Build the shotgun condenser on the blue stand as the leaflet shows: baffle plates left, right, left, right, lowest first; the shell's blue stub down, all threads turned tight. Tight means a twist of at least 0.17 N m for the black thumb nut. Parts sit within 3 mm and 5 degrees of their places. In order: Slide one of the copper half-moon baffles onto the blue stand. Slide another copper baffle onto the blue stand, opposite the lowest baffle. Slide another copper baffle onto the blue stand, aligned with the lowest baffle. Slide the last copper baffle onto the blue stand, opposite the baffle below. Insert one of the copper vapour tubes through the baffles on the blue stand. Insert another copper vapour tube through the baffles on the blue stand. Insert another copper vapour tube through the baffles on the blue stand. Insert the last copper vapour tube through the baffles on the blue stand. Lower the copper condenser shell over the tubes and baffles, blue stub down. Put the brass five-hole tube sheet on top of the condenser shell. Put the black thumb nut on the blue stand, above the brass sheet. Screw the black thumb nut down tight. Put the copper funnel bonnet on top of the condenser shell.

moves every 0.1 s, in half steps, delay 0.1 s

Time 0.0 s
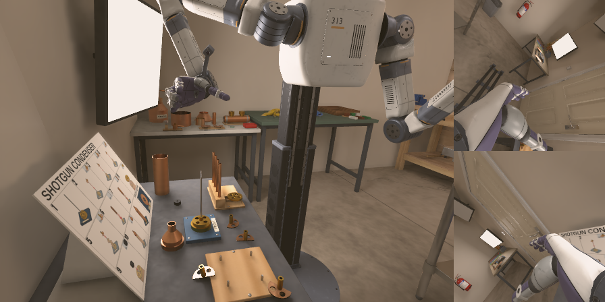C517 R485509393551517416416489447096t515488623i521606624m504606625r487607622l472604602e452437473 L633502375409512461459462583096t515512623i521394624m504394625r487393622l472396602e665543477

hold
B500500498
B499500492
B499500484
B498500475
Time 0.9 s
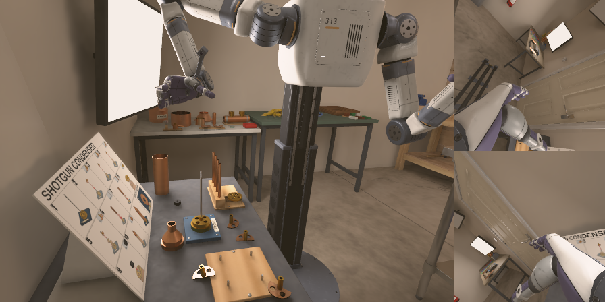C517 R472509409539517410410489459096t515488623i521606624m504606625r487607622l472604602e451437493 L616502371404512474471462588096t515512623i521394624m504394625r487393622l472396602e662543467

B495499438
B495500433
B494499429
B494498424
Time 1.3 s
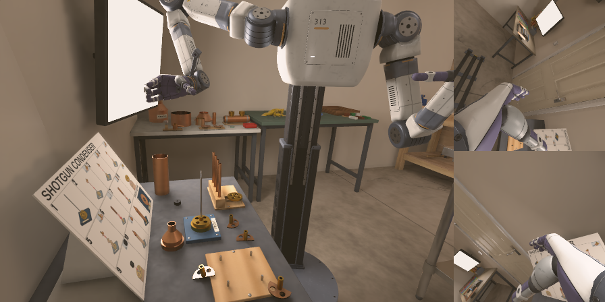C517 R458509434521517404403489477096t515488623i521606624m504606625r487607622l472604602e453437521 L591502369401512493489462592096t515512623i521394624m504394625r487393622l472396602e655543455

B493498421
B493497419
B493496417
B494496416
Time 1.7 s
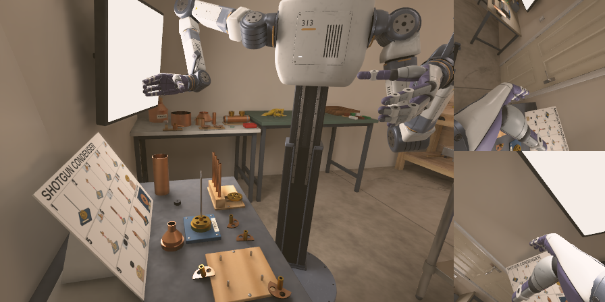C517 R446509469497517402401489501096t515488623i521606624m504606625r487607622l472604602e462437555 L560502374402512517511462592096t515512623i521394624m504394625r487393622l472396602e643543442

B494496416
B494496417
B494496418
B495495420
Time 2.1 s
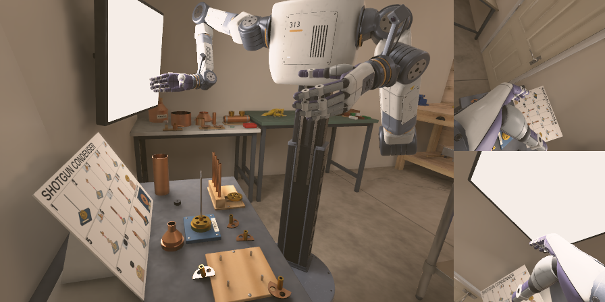C517 R442509506473517405404489525096t515488623i521606624m504606625r487607622l472604602e479437585 L530502386409512540533462586096t515512623i521394624m504394625r487393622l472396602e626543432

B496495423
B496495428
B496495432
B497496439
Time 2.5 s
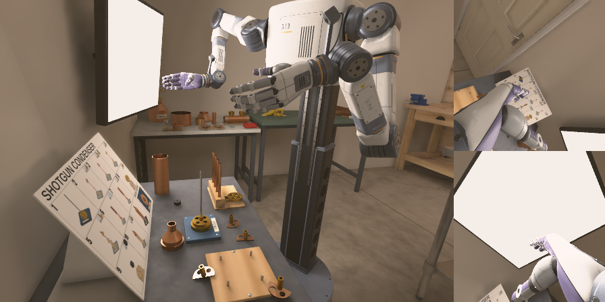C517 R446509539453517413412489545096t515488623i521606624m504606625r487607622l472604602e499437608 L505502403420512559551462577096t515512623i521394624m504394625r487393622l472396602e609543426

B498497445
B498497451
B499497457
B499497466
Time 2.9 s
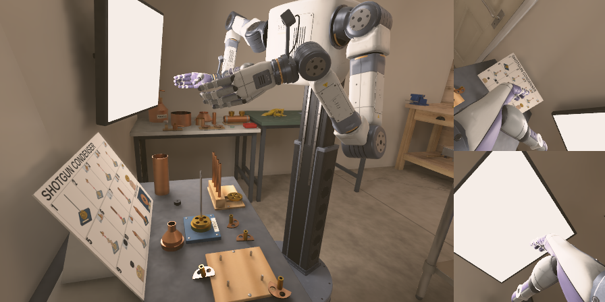C517 R453509561441517421419489558096t515488623i521606624m504606625r487607622l472604602e515437621 L491502417430512570562462568096t515512623i521394624m504394625r487393622l472396602e597543424

B499498474
B499499482
B500500491
hold
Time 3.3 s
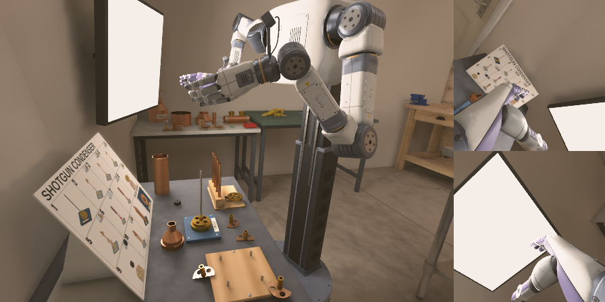C517 R456509569436517425423489563096t515488623i521606624m504606625r487607622l472604602e522437625 L486502423434512574566462565096t515512623i521394624m504394625r487393622l472396602e592543424

hold
hold
hold
hold
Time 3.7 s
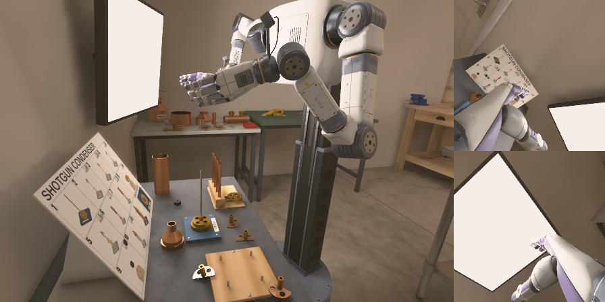C517 R456509568436517425423489563096t515488623i521606624m504606625r487607622l472604602e521437625 L486502422434512574566462565096t515512623i521394624m504394625r487393622l472396602e592543424

Lm500501500
Li498500500m500515500r500508501l500501501
Li496500500m500547485r500538496l502520507
Li495500500m501554465r502562471l505552498
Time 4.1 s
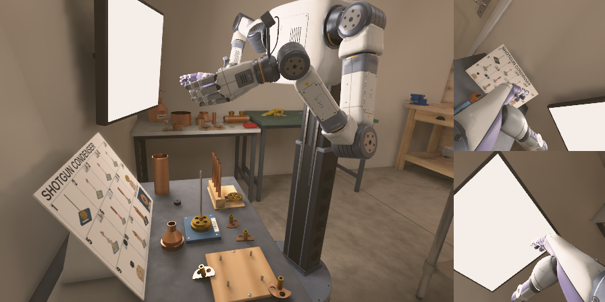C517 R456509568436517425423489563096t515488623i521606624m504606625r487607622l472604602e521437625 L486502422434512574566462565092t515512623i519395624m504416623r487408623l472402605e592543424

Lm502540454r503552451l507562471
Li498500500m502516466r503524452l505539452
Ll502512464
Lm501501495r500500491l500499484
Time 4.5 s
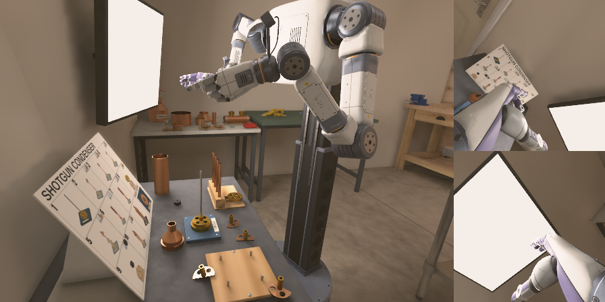C517 R456509568436517425423489563096t515488623i521606624m504606625r487607622l472604602e521437625 L486502423434512574566462565072t515512623i515395624m506456576r490460569l479462565e592543424

hold
Rm500499500 Lm500500499r500500499l500499497
Ri498500500m500485500r500492501l500499501
Ri496500500m500453485r500462496l502480507
Ri495500500m501446465r502438471l505448498
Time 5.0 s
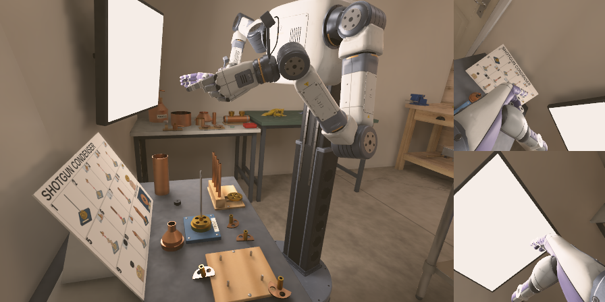C517 R456509568436517425423489563096t515488623i521606624m504602625r487605622l472604602e521437625 L486502422434512574566462565072t515512623i515394624m506456575r490460566l478461560e592543424

Rm502460454r502448450l507438471
Ri498500500m502484466r503476452l505461452
Rl502488464
Rm501499494l500501484
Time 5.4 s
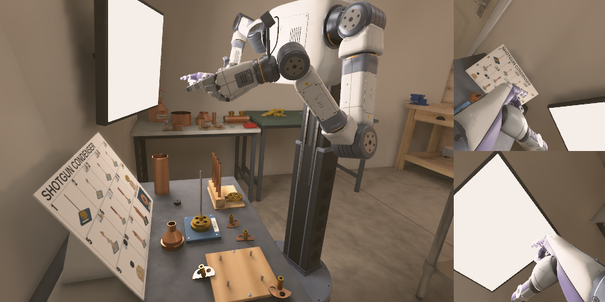C517 R456509568436517425423489563072t515488623i516605624m506544577r490540571l479538569e521437625 L486502422434512574566462565072t515512623i515394624m506456574r490460566l478461560e592543424

Rr500500498
R499500498l500501497
R498504491500496500500
R495510479500490497500
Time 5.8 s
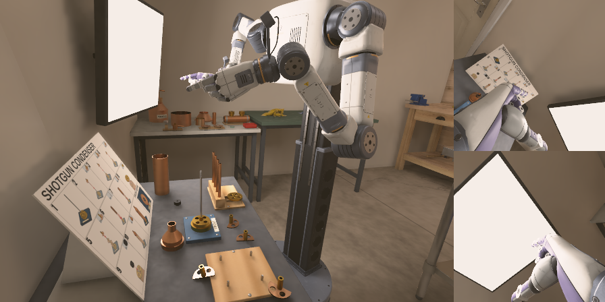C517 R456509568436517425423489563072t515488623i515606624m507544574r490540567l478539560e521437625 L486502422434512574566462565072t515512623i515394624m506456574r490460566l478461560e592543424

R490518463500482497500
R488526447502474496500
R486532431504468495500
R488538417502462493500
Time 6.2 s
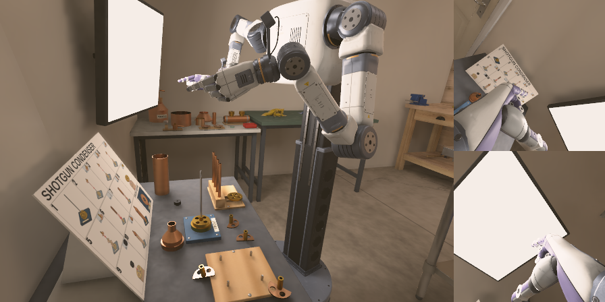C517 R454513559449519416414490550072t515488623i515606624m507544574r490540567l478539560e515442625 L486502422434512574566462565072t515512623i515394624m506456574r490460566l478461560e592543424

R492544404505458494500
R495548392505452494500
R501550383506450495500
R506552376508448497500
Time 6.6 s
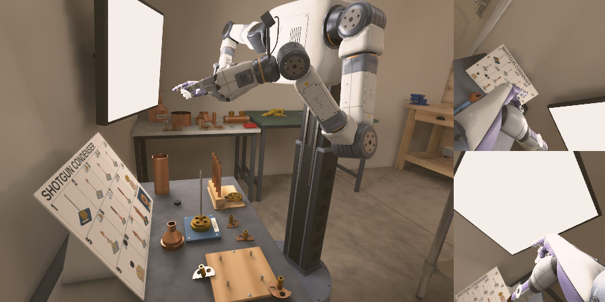C517 R454523538478523405402493521072t515488623i515606624m507544574r490540567l478539560e502453622 L486502423434512574566462565072t515512623i515394624m506456574r490460566l478461560e592543424

R512554372512446499500
R517556368513446501500
R518554370512450503500
R519552367513454508500e441590447
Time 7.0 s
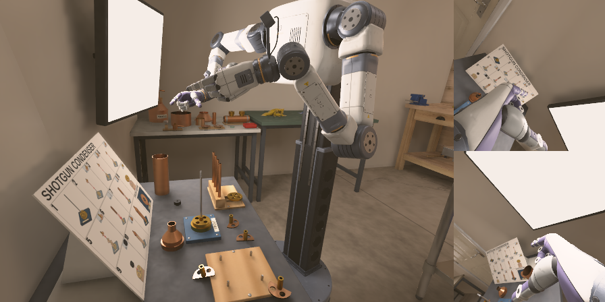C517 R458533514511530405401493487072t515488623i515606624m507544574r490540567l478539560e491465617 L486502423434512574566462565072t515512623i515394624m506456574r490460566l478461560e592543424

R517548368514458509500e452598441
R516548374516464511500e461598437
R510540376514468512500e465594429
R505536379514474512500e474592425
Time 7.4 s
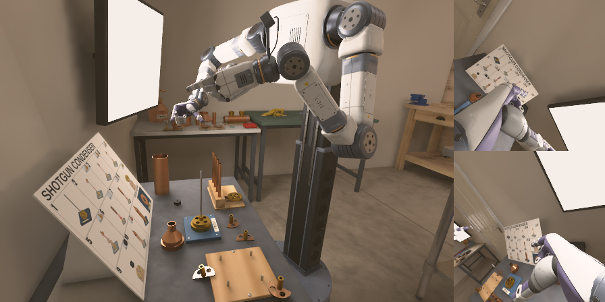C517 R463545484539541417412489454072t515488623i515606624m507544574r490540567l478539560e478489601 L486502423434512574566462565072t515512623i515394624m506456574r490460566l478461560e592543424

R500532386516482511500e485592422
R495526392516488511500
R492522402514494509500
R488518410513498508500
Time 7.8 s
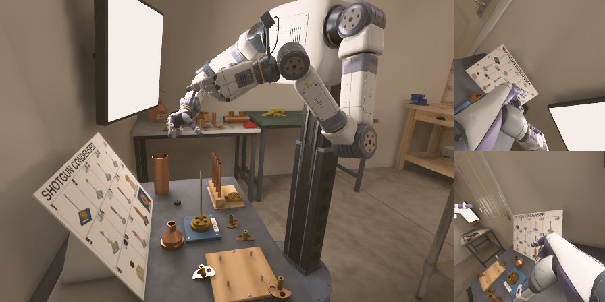C517 R463552460545552428420488441072t515488623i515606624m507544574r490540567l478539560e475506584 L486502422434512574566462565072t515512623i515394624m506456574r490460566l478461560e592543424

R486518421512502503500
R485514429512504503500e521564430
R486514441513506501500e525558437
R488514450512506499500e526550441
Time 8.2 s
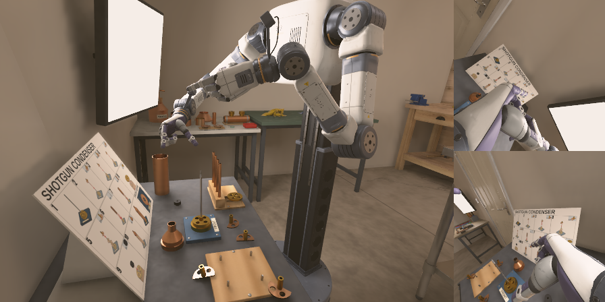C517 R461555446544559432420491441072t515488623i515606624m507544574r490540567l478539560e477517573 L486502422434512574566462565072t515512623i515394624m506456574r490460566l478461560e592543424

R490512460510508497500e522540449
R493512468509508496500e521532457
R494510475508506497500e518524464
R496506481505504496500e514516472
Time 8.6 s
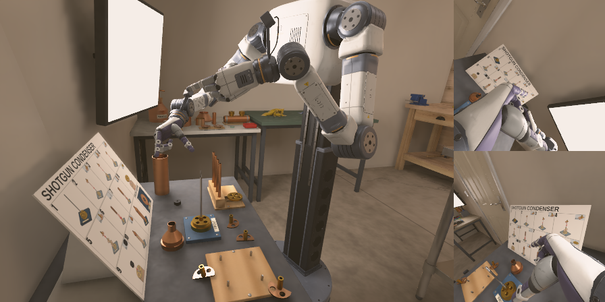C517 R459558436542563435417498445072t515488623i515606624m507544574r490540567l478539560e483526560 L486502422434512574566462565072t515512623i515394624m506456574r490460566l478461560e592543424

R499504488e510512483
R499502496
hold
hold
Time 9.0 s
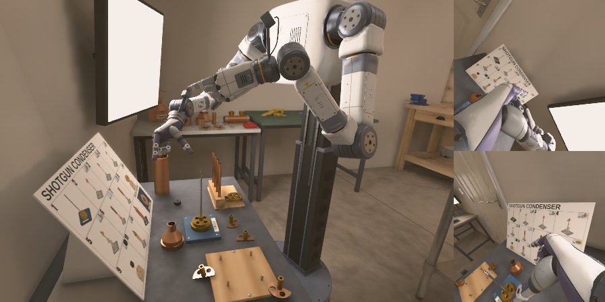C517 R458559434542564435416500446072t515488623i515606624m507544574r490540567l478539560e484528558 L486502422434512574566462565072t515512623i515394624m506456574r490460566l478461560e592543424

R500522500t500511502i500489502 L508524497498490494500t500489502i500511502
R500548500500498497500 L517554493496480488500t500488501
R502576499499498496500t500513501i500487500 L524584489494470482500t500487501i500513500e566508536
R500590500t500509496i500489492 L528600487491466477500t500491496i500511492e572504541
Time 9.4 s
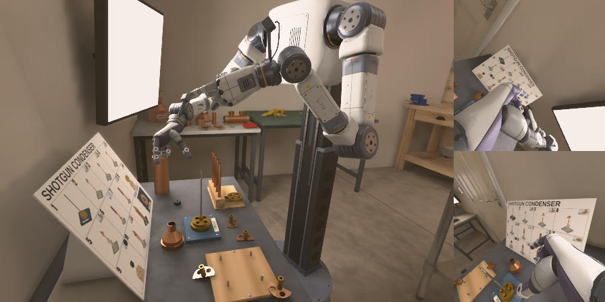C517 R458565434543563436416501445057t515498625i515595626m507544574r490540567l478539560e484528557 L488509421428517568557459571056t515501625i515405626m506456574r490460566l478461560e600544429

R501596502t500509492i500489487 L531612485485464476500t500490491i500511488e572502547
R498590501501502502500t500510486i501489484 L533618483481464474500t501488483i501511484e567498547
R497568500502502503500t501510486i501490490 L531618485478470474500t501491486i501510489e556496548
R500548500501502504500t501512489i501490495 L530618483474474475500t500489491i501510495e548492534
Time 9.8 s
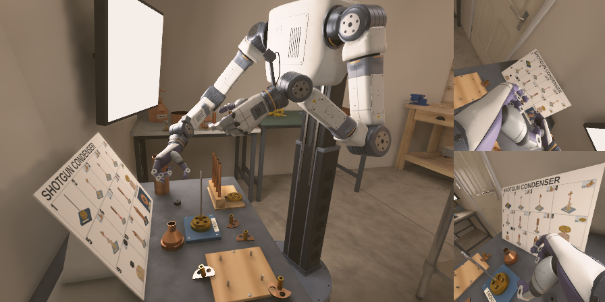C517 R458584434543563435416501445034t516512614i516578610m507544574r490540567l478539560e484529552 L494533417419537545530461587032t517487612i516422610m506456574r490460566l478461560e613544439

R498526501t501512495i501491499 L530618483472478476500t501490497i501509499e541494532
R500510500t501511498 L530620483471484477500t501489499i501505500e533494528
Rt501508500i501495500 L530618483468490477500t500496500i500501500e529494516
Rt499497499i500498499r500500499 L529618481466494478500t500499499i501505498m500500499r500500499l501500499e521494515
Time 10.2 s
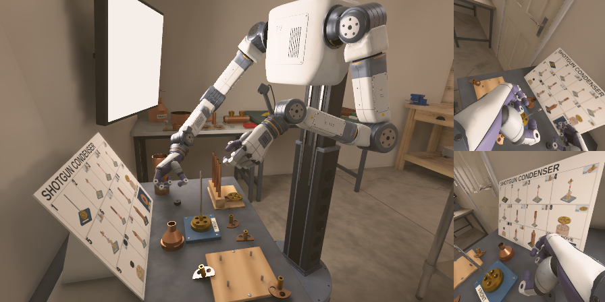C517 R458589434541564435416500446017t517524607i517568608m507544574r490540567l478539560e484529551 L499556413421555527514473595017t517476607i517431608m506456574r490460566l478461560e619543443

R500500500t500504497i501490496m500500498r500500497l501500498 L527612483467500479500t500503500i500503500m500501500r499500500l501500500e513496518
Rt500499500i500499500m499500500r500500499l501500500 L524602485471504481500t500498500r500500501e504498519
Rt501502501m500500501r500500501 L519580489478504487500t500494498i500505498m500500499r500500499l500500499e501500512
Rt500500501i500501501r500500501 L513556491486504491500t501486495i502512494m500500497r500500497l500500497e499502508
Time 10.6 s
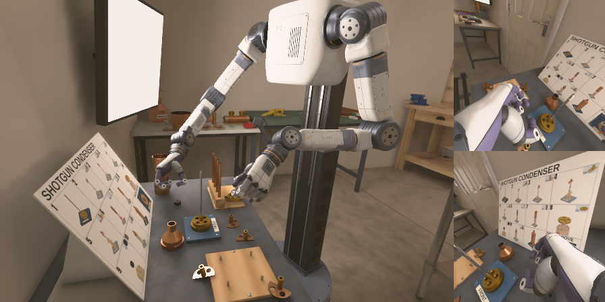C517 R458589434541564435416500446011t517528606i518563607m506544573r490540565l479539559e484529551 L506582409431572511511495599013t517474607i517435608m506457574r490460566l479461559e623542447

Rt501508497i502492497m500500498r500500498l500500498 L506528495492502493500t501500500i500498500m500499500r500500501l500501500e498502504
Rt500501500i500501500m499500500r500500501l500499500 L503510498t500504502i499494503m500500502r500500502l500500501
Rm500500501r500500501 Lr500500502l500500502
Rl500500501
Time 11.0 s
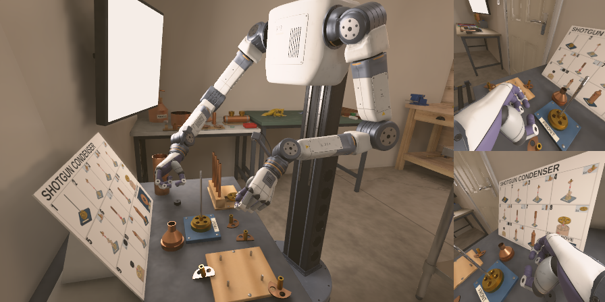C517 R458589434541564435416500446007t518531605i519562606m506544573r490540566l479539559e484529551 L507588408434574508512500599010t518471606i518435607m506457574r490460566l479461559e623542447

hold
L500508507e503498500
L505524521e506498501
L511542534e508498501
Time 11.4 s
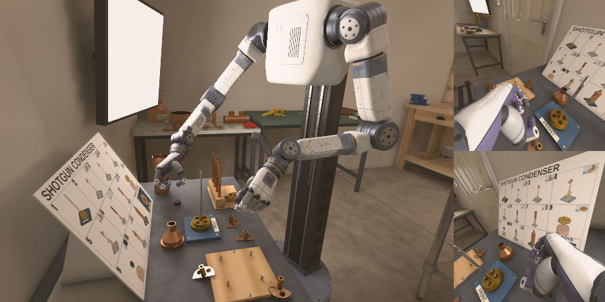C517 R458589434541564435416500446011t517529606i518565607m506544574r490540566l479539559e484529551 L507589409434574508512500599012t517472606i518434608m506457575r490460566l478461560e623542447

L514554542e509498498
L512552543e506498495
L511542534e502498499
L505526521e499500506
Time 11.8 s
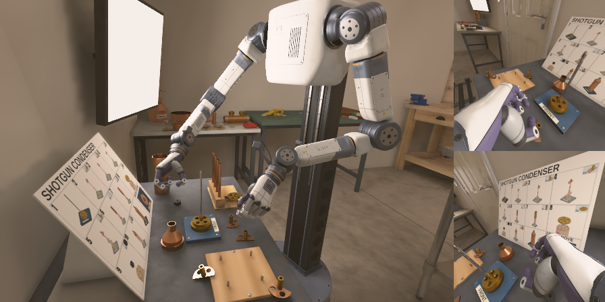C517 R458589434541564435416500446011t517529606i518565607m506544574r490540566l479539559e484529551 L510599417434574508512500599012t517472606i518434608m506457575r490460566l478461560e624542447

L503512510e499500506
hold
hold
hold
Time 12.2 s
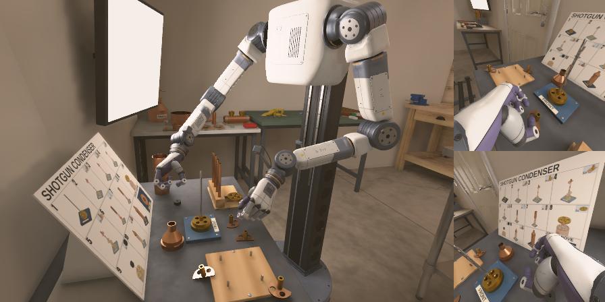C517 R458589434541564435416500446011t517529606i518565607m506544574r490540566l479539559e484529551 L510601419434574508512500599012t517472606i518434608m506457575r490460566l478461560e624542448

hold
hold
L499500498
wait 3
L484514502e483506487
L471530504e466510481
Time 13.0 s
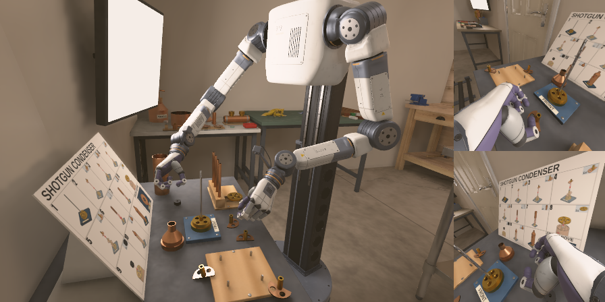C517 R458589434541564435416500446011t517529606i518565607m506544574r490540566l479539559e484529551 L509602419434574508512500599012t517472606i518434608m506457575r490460566l478461560e623542447

L468536504e461512484
L475534503e468508487
L487520502e482504489
hold
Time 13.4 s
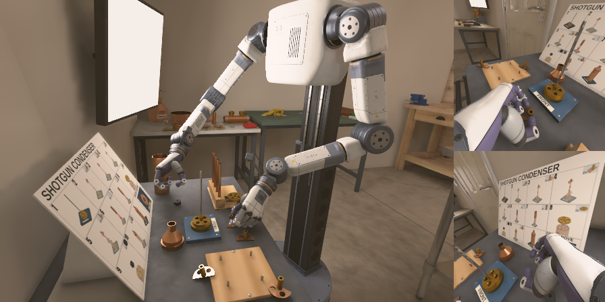C517 R458589434541564435416500446011t517529606i518565607m506544574r490540566l479539559e484529551 L504609420434574508512500599012t517472606i518434608m506457575r490460566l478461560e616544444

hold
Lt500495500i500505500
hold
Li500505500
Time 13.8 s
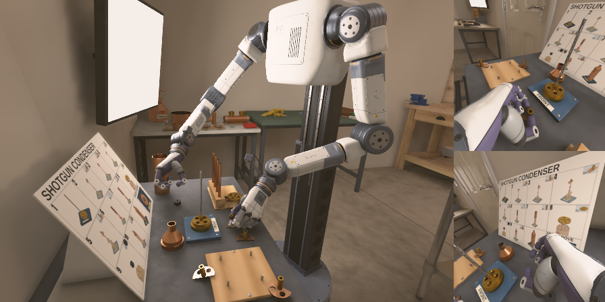C517 R458589434541564435416500446011t517529606i518565607m506544574r490540566l479539559e484529551 L504609420434574508512500599007t517469607i518438608m507457575r490460566l478461560e616544443

Lt500498500i501505500
Li501505500
Lt500498500i501505500
Lt500497500i500505500
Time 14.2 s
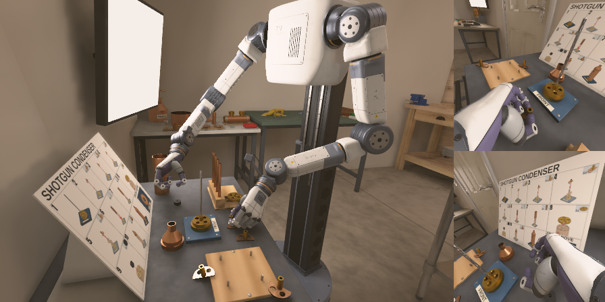C517 R458589434541564435416500446011t517529606i518565607m506544574r490540566l479539559e484529551 L504609420434574508512500599002t517467607i519443608m507457575r490460566l478461560e616544443

Lt500500499i500502499m500500499
Lt501498498i501503497m500500497r500500497l501500498
Lt501496497i501504496
Lt501495498i501505498m500500497r500500497l501500497
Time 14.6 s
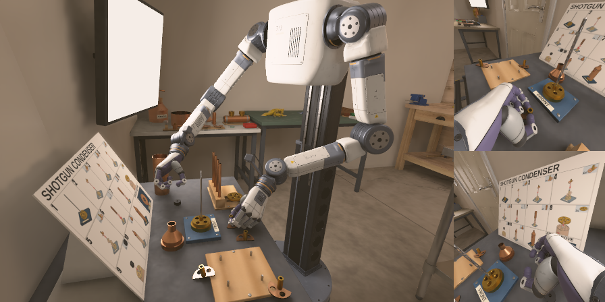C517 R458589434541564435416500446011t517529606i518565607m506544574r490540566l479539559e484529551 L504609420434575508512500599001t518466606i519444608m507457572r490460564l479461558e616544444

Lm500500497r500500497
Lm500500497r500500497l501500497
Lm500500497r500500497
hold
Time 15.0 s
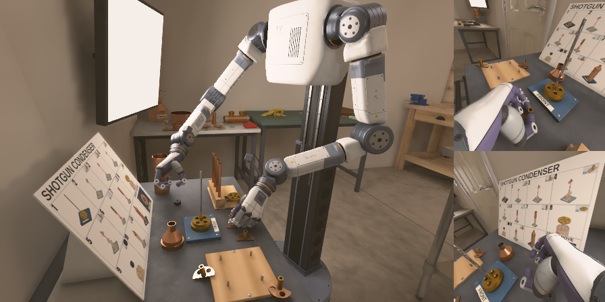C517 R458589434541564435416500446011t517529606i518565607m506544574r490540566l479539559e484529551 L504609420434574508512500599001t518466606i519444608m507457568r490460560l480461555e616544444

Lm500500497r500500497l500500498
L500488500
L500466500m500500497l500499498
L494446492498508501500r500499498
L486434481498522501500
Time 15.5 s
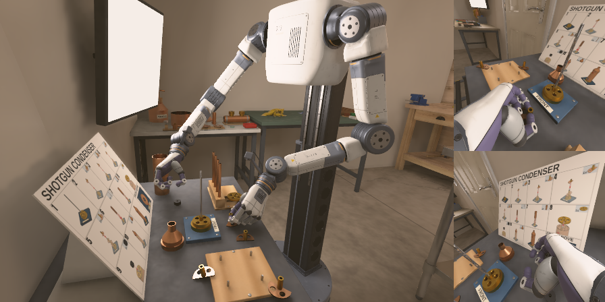C517 R458589434541564435416500446011t517529606i518565607m506544574r490540566l479539559e484529551 L504604420434574508512500599001t518466606i519444609m507456565r490460558l479460552e618543442

L476422468500538500500m500499498r499499499l500499499e514474378
L468414459500550500500e504454333
L464410455500558500500e487430313
L461408454500560500500m500499500r500498499l500499499e471406313
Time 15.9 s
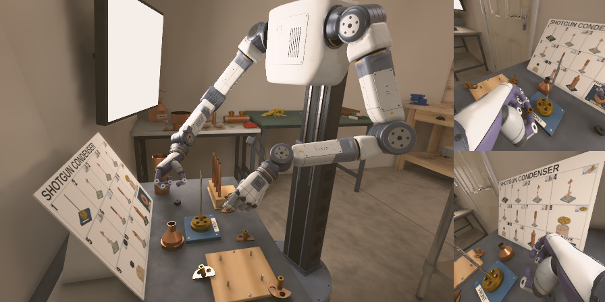C517 R458589434541564435416500446011t517529606i518565607m506544574r490540566l479539559e484529551 L499588414438574526540501592001t518466606i519444609m507456563r490459557l479459551e619535412

L461410457502558499500
L464418462502554499500
L463422470502550499500e446392390
L457428489500548500500e439410421
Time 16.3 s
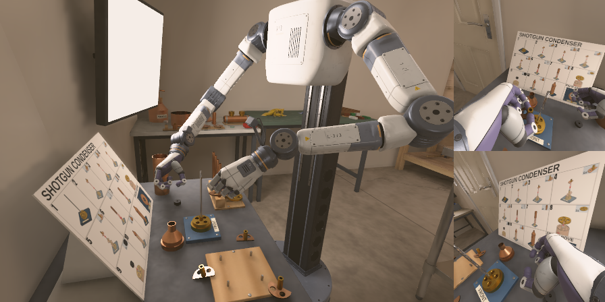C517 R458589434541564435416500446011t517529606i518565607m506544574r490540566l479539559e484529551 L492570407454575548572500569002t518466606i519444609m507455563r490458556l478458551e609513382

L454436509500546500500e429420438
L459450515500538500500
L468464514500528500500
L483480510500516500500
